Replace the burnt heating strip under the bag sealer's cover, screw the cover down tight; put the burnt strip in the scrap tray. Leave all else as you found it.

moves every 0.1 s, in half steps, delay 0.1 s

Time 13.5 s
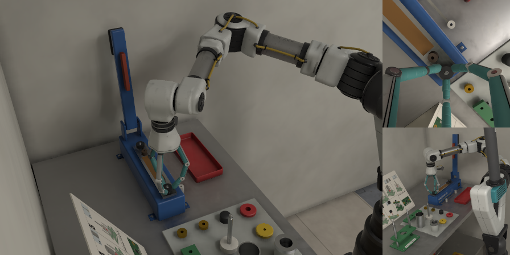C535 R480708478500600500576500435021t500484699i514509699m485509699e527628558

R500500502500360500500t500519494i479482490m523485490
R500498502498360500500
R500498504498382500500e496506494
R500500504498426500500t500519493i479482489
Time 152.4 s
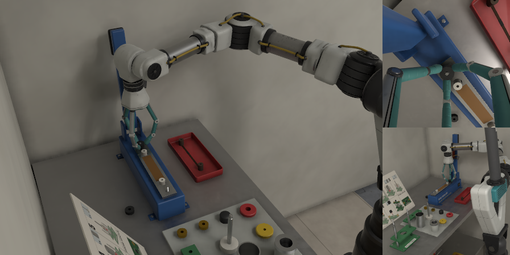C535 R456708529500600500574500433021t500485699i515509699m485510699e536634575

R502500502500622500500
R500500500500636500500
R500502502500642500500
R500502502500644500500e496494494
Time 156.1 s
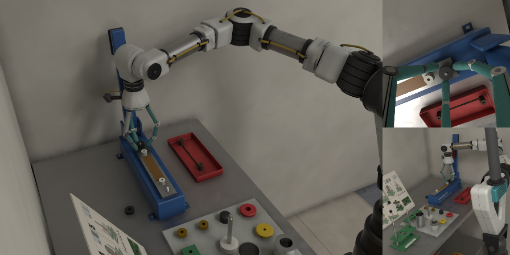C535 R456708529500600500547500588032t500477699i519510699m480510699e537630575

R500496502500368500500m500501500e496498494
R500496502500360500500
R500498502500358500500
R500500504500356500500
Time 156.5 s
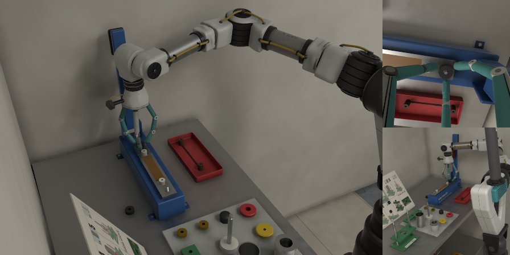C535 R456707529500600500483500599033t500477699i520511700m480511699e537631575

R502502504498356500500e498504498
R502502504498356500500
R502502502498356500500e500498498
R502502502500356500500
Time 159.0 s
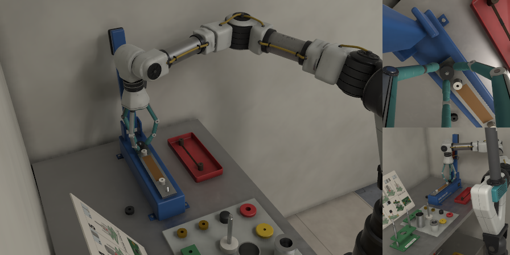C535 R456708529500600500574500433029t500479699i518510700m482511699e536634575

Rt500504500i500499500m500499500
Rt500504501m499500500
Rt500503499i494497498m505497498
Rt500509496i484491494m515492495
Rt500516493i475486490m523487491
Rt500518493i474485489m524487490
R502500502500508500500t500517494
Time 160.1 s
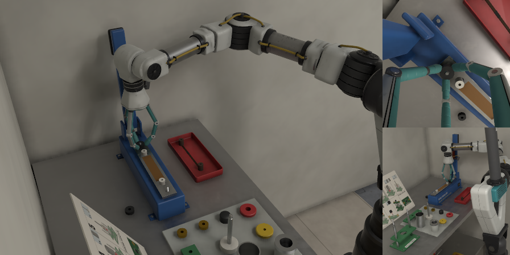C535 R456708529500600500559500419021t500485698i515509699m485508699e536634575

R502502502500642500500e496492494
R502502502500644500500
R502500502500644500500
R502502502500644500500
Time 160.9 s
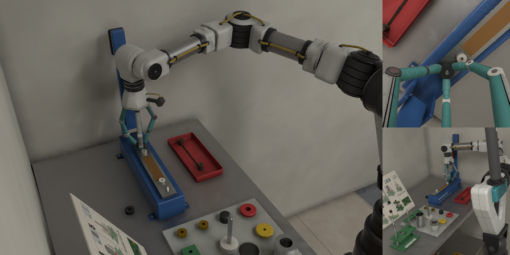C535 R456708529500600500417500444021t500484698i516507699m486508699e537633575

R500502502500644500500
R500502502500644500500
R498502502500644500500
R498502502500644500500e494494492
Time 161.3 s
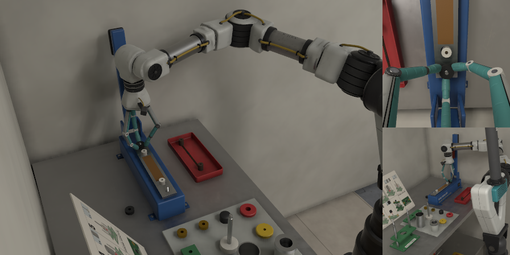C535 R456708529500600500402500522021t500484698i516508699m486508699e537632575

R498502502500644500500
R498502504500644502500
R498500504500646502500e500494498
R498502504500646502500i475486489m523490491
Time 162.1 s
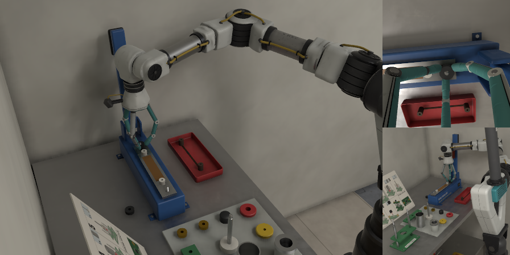C535 R456708528500600500527500596021t500484698i515508699m485508699e536631575

hold
hold
hold
hold
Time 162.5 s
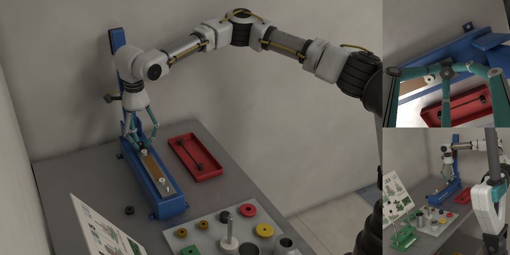C535 R456708528500600500550500587021t500484698i515508699m485508699e536631575

Rt500509497i487493495m512495496
Rt500501500i500500501m500500501
Rt500499500i501500500m499500500
R500502506t500498500i501501500m499500500
Ri501501499m499501499
Rt500498500i502501500m499501500
Rt500498500i503501500m498502500
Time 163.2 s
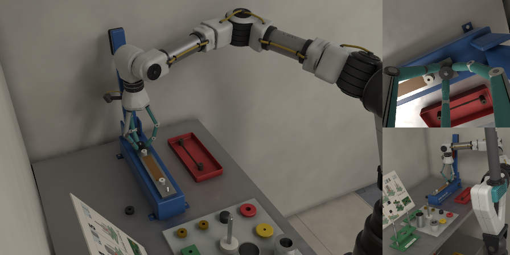C535 R456708529500600500550500587027t500481699i517509699m482509699e536630575

Ri502501500
Rm499501500
Rt500499500i501501500
R502500502500476500500t500498500m500501500
R502496502500434500500t500498501m499501500
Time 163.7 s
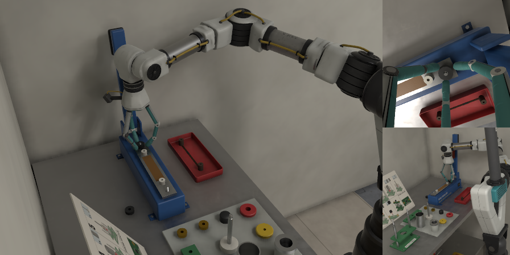C535 R456708529500600500550500587031t500479699i520511699m480511699e536631575

R502494502500394502500e496496496
R500494502498372502500
R500496502498364500500
R500498502500362500500
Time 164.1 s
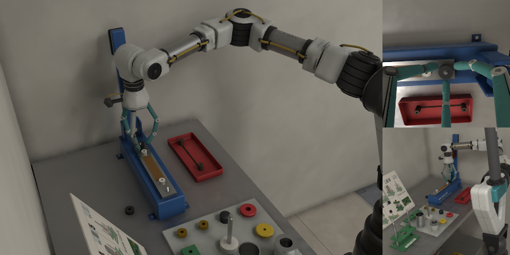C535 R456707529500600500505500600034t500477700i520511699m480512699e537630575

R500500502500360500500e498502496
R502502502500360500500
R502502502500360500500i500501500
R502502502500360500500e494502494
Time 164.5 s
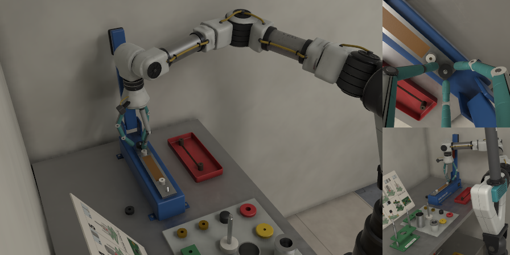C535 R456707529500600500432500574034t500477700i520511699m480512699e537631575

R500502502500360500500
R502500502500360500500
R502500502500360500500e498498496
R502502504500360500500
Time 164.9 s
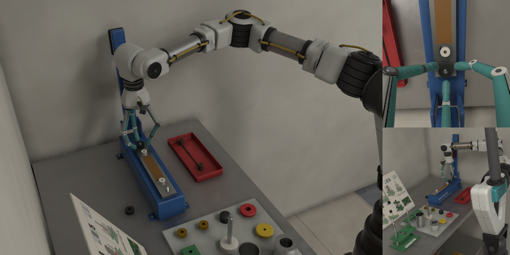C535 R456707529500600500400500503034t500477700i520512699m480512699e537632575

R500502504500362500500
R500504502500362500500
R500506502500360500500e494504494
R502508502500360500500
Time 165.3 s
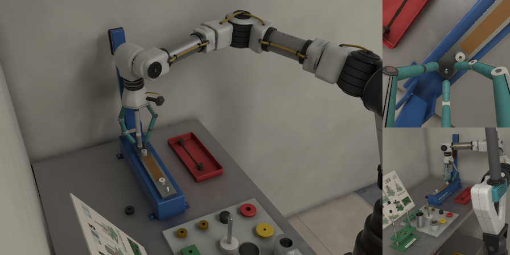C535 R456707529500600500427500431034t500477700i520512699m480512699e537633575

R502510502500384500500
R502508502500426500500
hold
hold
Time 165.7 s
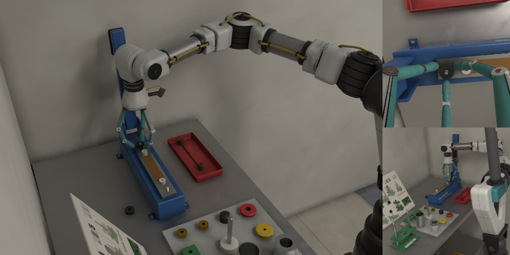C535 R456708529500600500486500401034t500477700i520512699m480512699e536634575

hold
hold
Rt500503500i498499500m502499500
Rt500505500i496498500m504498500
Rt500505500m504498500
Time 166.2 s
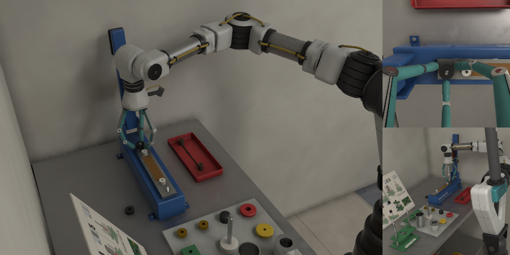C535 R456708529500600500491500400033t500478700i520512699m480511699e536634575

Rt500505500i496497500m504498500
Rt500501500i500499500m504498500
Rm504498500
Rt500507498i493496498m506496498
Rt500517494i480489493m517490493
R500502504500506500500t500522492i474485489m523486489
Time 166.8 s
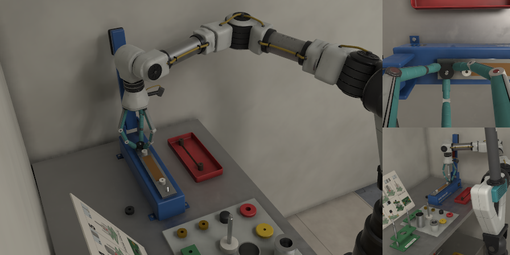C535 R456708529500600500491500400024t500482700i517510700m485509700e536634575

R500500502500538500500m523486489e494492492
R500500502500576500500t500519493
R500500502500604500500i475488490
R500500502500618500500e500494496
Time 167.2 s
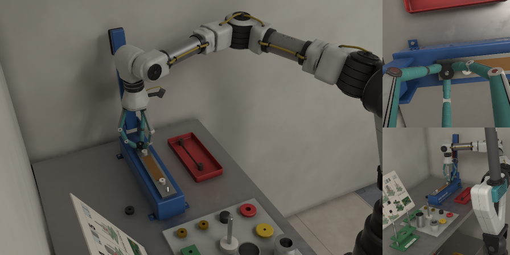C535 R456708529500600500474500403021t500484699i516508699m487509699e536633575

R500500502500622500500t500521492i472488488m523484489
R500500502500622500500t500523491i469486486m526482487
R500500502500622502500t500526490i466485485m529480485
R500500502500622502500t500527490i465484484m531479484e500494498
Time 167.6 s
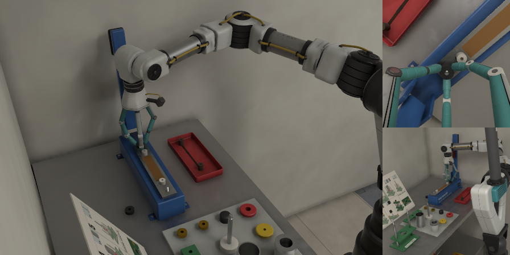C535 R456708529501600500419501441021t500484699i516508699m487509699e536633575

R500500502500622502500t500527489
R498500502498624500500i465485484
R498500502498624500500e496492494
R498500504500616500500
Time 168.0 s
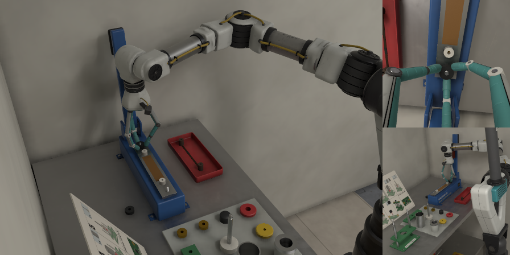C535 R456708529500600500400500506020t500484699i516507699m486509699e537632575

R498500502500584500500i464486484m530478484
R498500502i462488484m529476484
Ri461490484m528474484
R498500504500506502500
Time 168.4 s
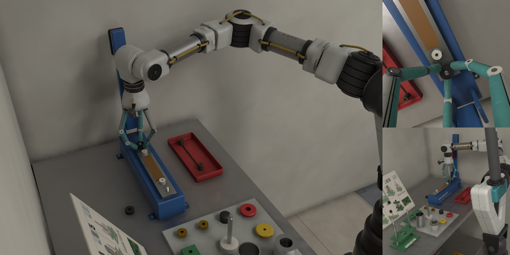C535 R456708529501600500416500555020t500485698i517505699m488511699e537632575

Ri461491483m527473483
hold
Ri460492483m527472483
R498500504500514500500
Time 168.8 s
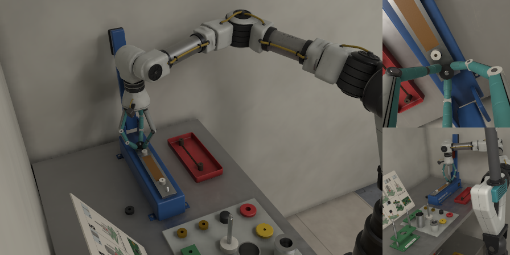C535 R456708529500600500418500557020t500484699i517505699m488510699e537632575

R498500504500538500500i460493483
R498500504500548500500
Rt501526490i459494483m527471483
R498500502498520500500
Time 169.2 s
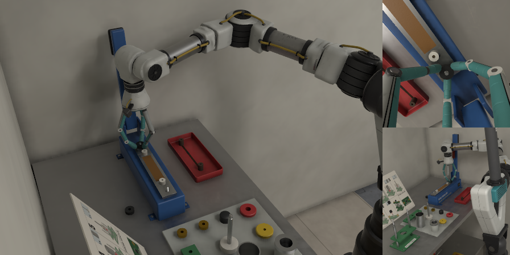C535 R456708529500600500427500568020t500484699i515509699m488510699e537632575

Rt501527490i467485485m525471484
Rt501527490i469483485
hold
R498500502500504502500t501527490i469482485
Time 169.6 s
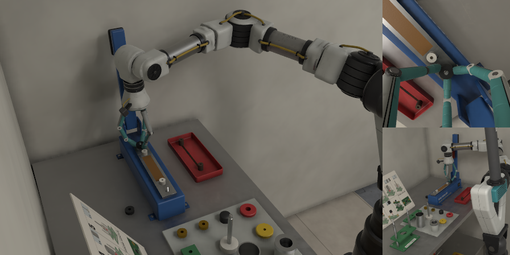C535 R456708529501600500433501574020t500483699i511512698m488509698e536632575

R500500502500526502500
R500500502500546502500
R498500500500544500500i469482485m523470484
R498500500
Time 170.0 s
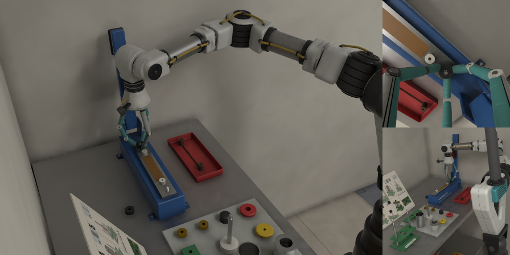C535 R456708529500600500444500583019t500483699i513510698m489509698e537632576

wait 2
Rt501529489m521469484
hold
Rt500515496i484491494m513487494
Rt500500501i500500501m501500500
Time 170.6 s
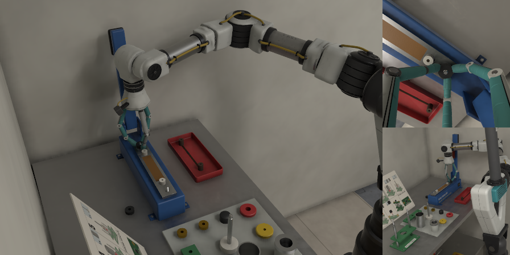C535 R456708529501600500451500587020t500482699i513509698m489509698e537632575

Rt500499500i501501500m499500500
Rt500499500i501501500m498500500
Rt500499499i501501499m498499499
Rt500498499i502501499m498499499
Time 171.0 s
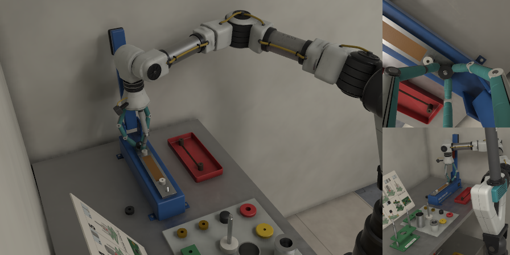C535 R456708529500600500451500587025t500480700i515510699m487512699e536632575

Rt500493499i506503500m492502500
Rt500494500i506502501m490502500
Ri505502501m492502501
Rm497500501
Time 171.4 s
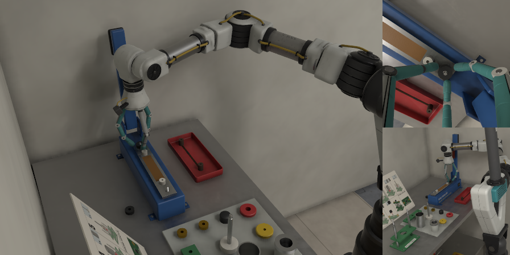C535 R456708529500600500451500587035t500477698i520513699m480513699e536632575

R502492500500496500500t500495501e500488496
R502474500500490500500t500495502i501500500m501499500
R501458486500464500500t500495502
R498452462500428500500t500497501
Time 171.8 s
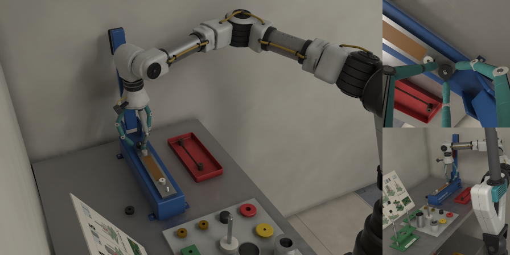C535 R456707529500600500450500586040t500474699i522513699m477514700e537631575

R495464432500396500500t500501499
R493484402500378500500t500502499e463488436
R494504384500370500500e458486422
R492512373500368500500t500501500
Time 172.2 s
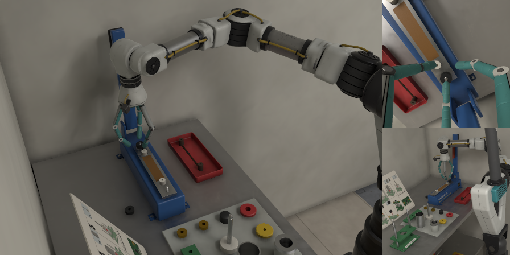C535 R455700519500600500415500552041t500472699i522513699m477513700e533629569

R492516373500368500500
R492518371498370500500
R490524373498368500500e461510400
R492534377498368500500e465512398
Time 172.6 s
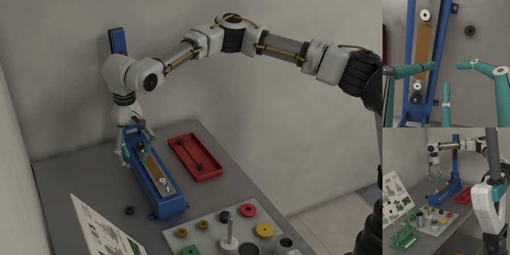C535 R453702498500600501402500480040t500473699i522513699m477513700e526628556

R493550396498368502500e470520410
R496570424498368502500
R498580454498376502500
R499578480500390500500
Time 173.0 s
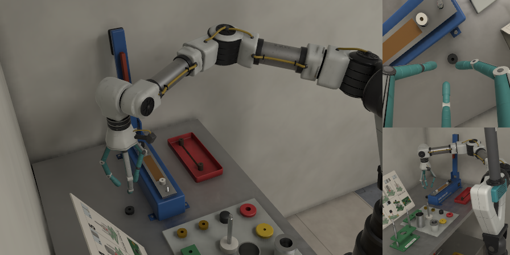C535 R451709479500600500442500419040t500473699i523513699m477513700e521631542

R500558494500416500500
R502534500500450500500
hold
hold
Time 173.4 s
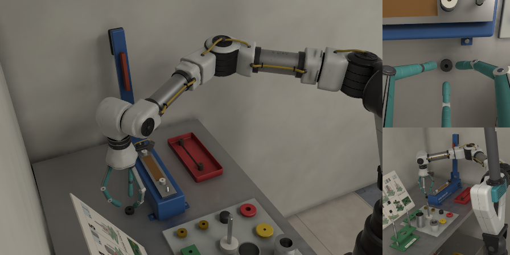C535 R451720476501600500491500400040t500473699i523513699m477513700e520637539

hold
hold
R500512502
R502524504e498504490
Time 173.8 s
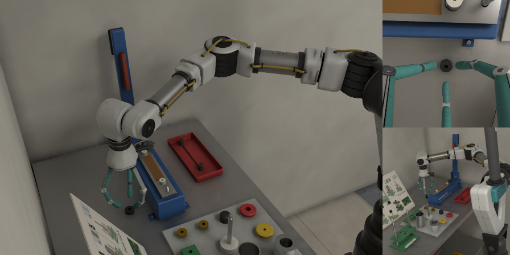C535 R451720476500600500494500400040t500473699i523513699m477513700e520638539

R502534504498500500500
R502538504
R502534504
R500530504
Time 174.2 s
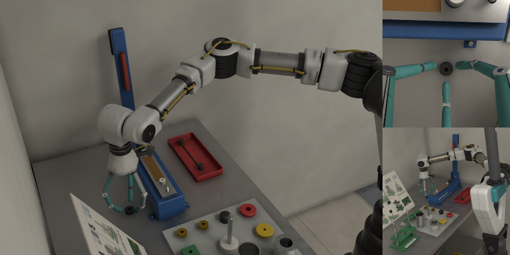C535 R451725477500600500494500400040t500473699i523513699m477513700e520639539

R500520502
hold
hold
hold
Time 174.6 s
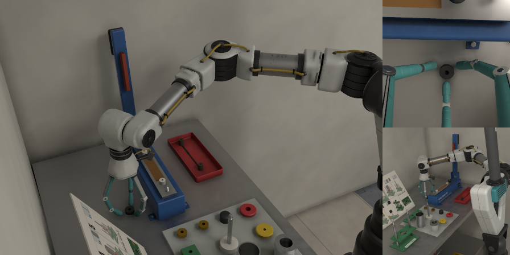C535 R451728477500600500494500400040t500473699i523513699m477513700e520641539

hold
Rt500505500i496498500m504498500
hold
Rt500505500i496498500m504498500
Rt500505500i496498500m504497500
Rt500505500i496497500m504497500
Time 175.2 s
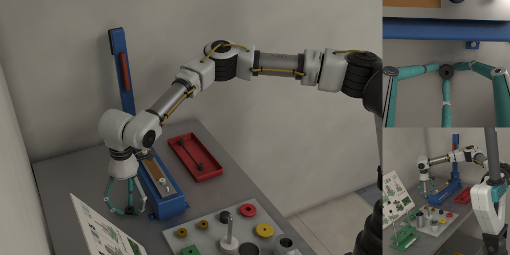C535 R451728477500600500494500400031t500478699i519511699m481511699e520641539

Rt500505500m504497500
Rt500501500i501500500m504498500
Rt500504498i495497498m505497498
Rt500510496i486492495m513493495
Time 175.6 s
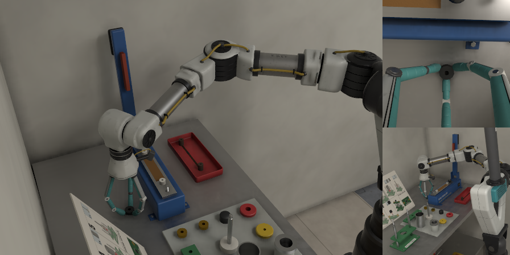C535 R451728477500600499494500400025t500482700i517510700m484509700e520641539

Rt500512496i484491494m514492494
R502492502500498500500
R502478502500496500500i486491495m513491495
R502456502500474502500
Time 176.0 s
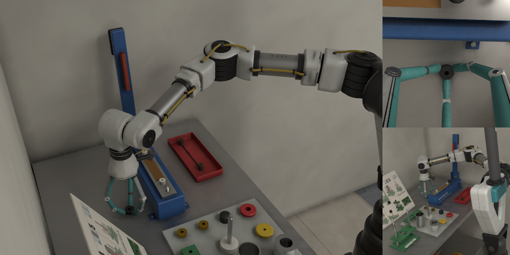C535 R451728477500600500494500400022t500483699i515510699m486509699e520641539

R502438504500438502500i486490495e500470496
R502422504500404502500
R502414504500384500500t500512496i485490494m514491494
R504414502500378500500t500513496i484489494m515490494
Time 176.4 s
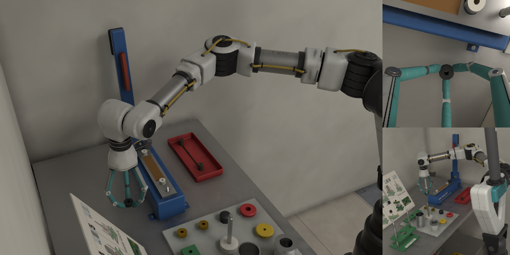C535 R451719477500600500521500402022t500483699i515509699m486508699e520637540

R510414502500376500500t500515495i482488493m518489493e502468496
R524420505500374500500t500516495i481487492m519488492e506468508
R542426506500374500500e509468520
R560444507500374500500e512480535
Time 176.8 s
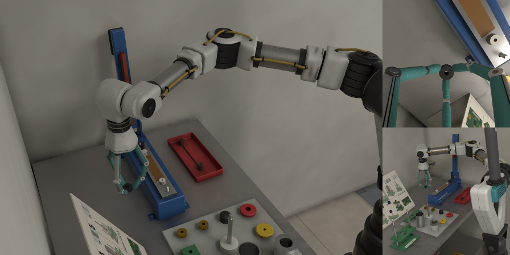C535 R453705477500600499579500439021t500483699i515509699m486508699e521632541

R574462508500374500500e514488543
R584478508500374500500e514496545
R588490508500374500500e516500547
R588502508500376500500e516504545
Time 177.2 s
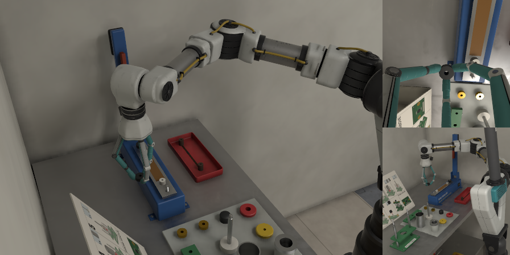C535 R463697477500600500600500507021t500483699i515509699m486508699e524629550

R582514508500376500500e514508539
R566526507500392498500
R542536504500424498500
R522534503500456498500
